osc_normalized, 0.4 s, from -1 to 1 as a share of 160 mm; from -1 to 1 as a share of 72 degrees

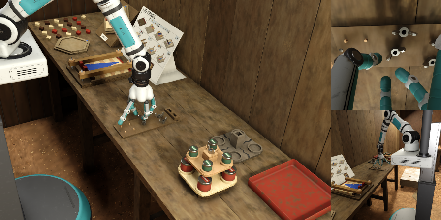R 497 -253 873, 0 0 -100, 60 -80 0, 32, tips 0 -23 147, 111 -36 131, 14 19 147, -14 19 147, -113 -36 129. Base. Camera -96 -1494 1827, 41 72 -56, 88 -47 5

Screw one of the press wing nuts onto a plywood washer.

[0.097, 0.036, -0.203, 0.000, 0.000, -0.008, 0.67, 0.000, 0.000, 0.000, 0.000, 0.000, 0.000, -0.003, -0.001, 0.001, 0.004, -0.001, 0.001, 0.000, 0.000, 0.000, 0.000, 0.000, 0.000]
